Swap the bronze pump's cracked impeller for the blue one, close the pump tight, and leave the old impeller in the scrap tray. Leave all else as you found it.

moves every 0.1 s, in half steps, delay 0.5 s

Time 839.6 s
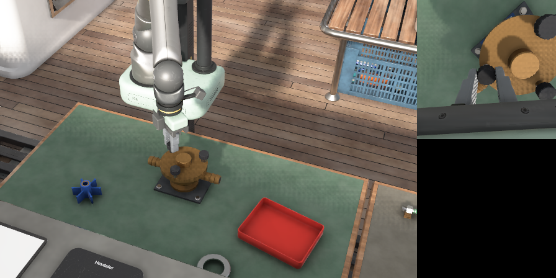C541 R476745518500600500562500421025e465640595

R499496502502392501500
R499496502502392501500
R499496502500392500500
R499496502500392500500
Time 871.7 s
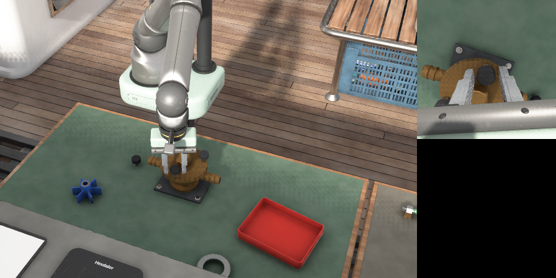C541 R479745495500600500400500495035e485655580

R500500500500460500500
R500500500500418500500
R500498500500400500500
R500498500500394500500
R500498500500392500500
R500498500500392500500
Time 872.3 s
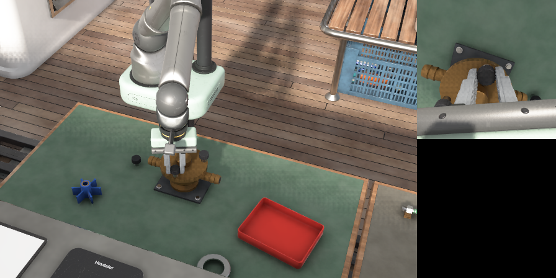C541 R479745495500600500400500494025e485655580

R500498500500392500500
R500498500500392500500
R500498500500392500500
R500498500500392500500
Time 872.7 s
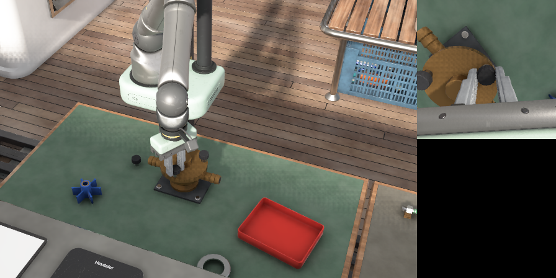C541 R479745495500600500428500430025e479653579

R500496500500392500500
R502496501500392500500
R502496501500392500500
R500496500500392500500
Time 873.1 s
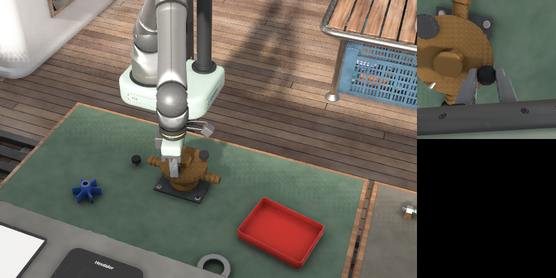C541 R479745495500600500503500400025e473652578

R499496502500392500500
R499496502500392500500
R499496502500392500500
R499496502500392500500
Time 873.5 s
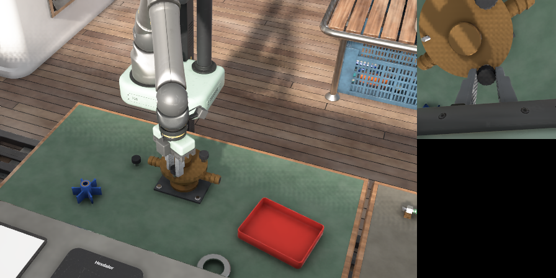C541 R479745495500600500576500435025e467651577

R499494502500392500500
R499494502500392500500
R499494502500392500500
R499494502500392500500
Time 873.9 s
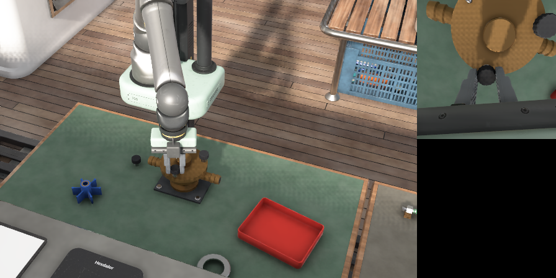C541 R479745495500600500599500513025e461651576

R499494502500392500500
R499494502500392500500
R499494502500392500500
R500494500500394500500
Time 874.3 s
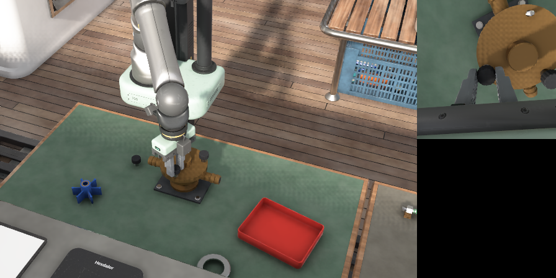C541 R479745495500600500557500582025e455651575

R500494500500392500500
R500492500500392500500e479506496
R500492500500392500500
R500492500500394500500
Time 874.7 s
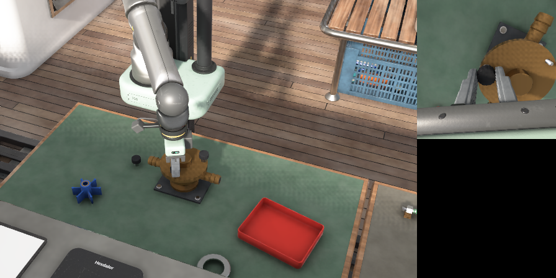C541 R479745495500600500478500598025e449652574

R499500502500398500500
R500502500500408500500
R500502500500444500500
hold
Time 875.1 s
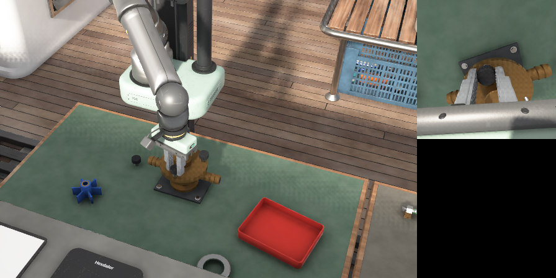C541 R479745495500600500413500549025e444654572

hold
hold
R500482500500522500500
R498466499500548500500
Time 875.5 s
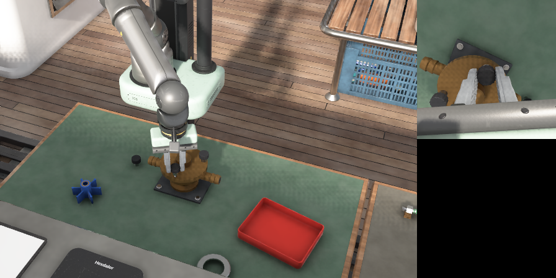C541 R479744495500600500403500475025e438657570

R494462487500572500500
R491466473502590501500
R486478458502596501500
R480492448500596500500
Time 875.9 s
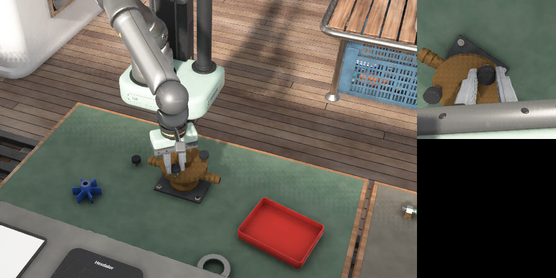C541 R479744495500600500405500467025e437657570

R478506444500596500500
R478514447499598502500
R481530454499598502500
R487542464498596499500
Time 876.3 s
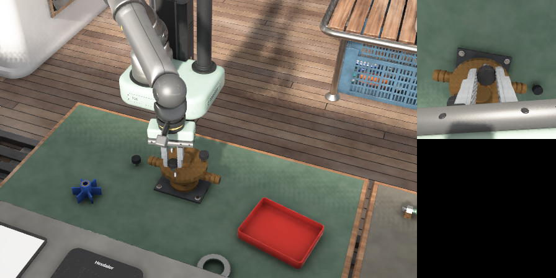C541 R478736492500600500402500519025e442655571

R490552475498596499500
R492556483499596502500
R496560488500598500500
R498560492500598500500
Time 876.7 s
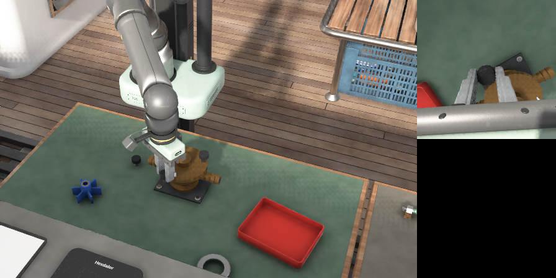C541 R474737480500600501441499581025e447661565

R496558495500598500500
R499552497500598500500
R498540499500598500500
R500530500500592500500
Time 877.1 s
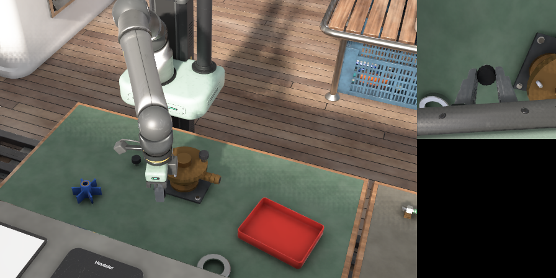C541 R471748474500600500511500599025e451667559

R500524500500572500500
R500522500500546500500
R500512500500522500500
R500504500
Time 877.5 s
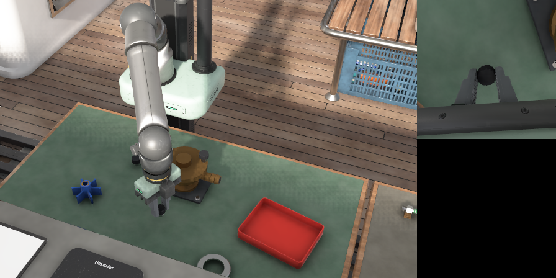C541 R471761473500600500577500564025e455672556

hold
hold
R500502500500500500513
hold
